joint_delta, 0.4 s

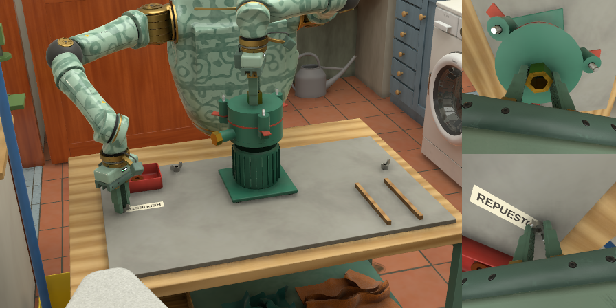R joints 100 59 -112 85 -110 81 -43, 522 -408 28, 0 1 -100, 70 -71 -1, 16. L joints 121 0 -98 74 147 -108 -6, 489 -55 256, 0 0 -100, 92 -39 0, 35. Torso joints 274. Base. Camera 1910 -436 836, -87 19 -45, 24 97 -4

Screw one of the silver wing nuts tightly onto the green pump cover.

R501500500501500500500484 L497500499502497503500523 B500500500
